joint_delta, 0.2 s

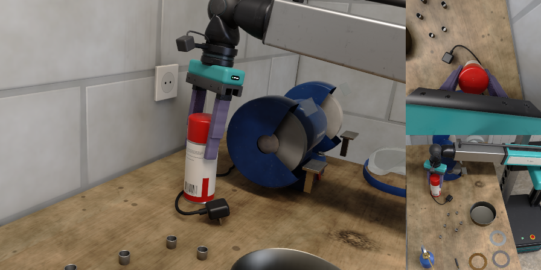R joints 91 98 276 7 -95 -65, 76 -803 114, 13 -5 -99, -42 -91 -1, 65. Torso joints 651. Camera 703 -410 376, -81 -50 -31, -55 83 7

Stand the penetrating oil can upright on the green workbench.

R500499503500503500490
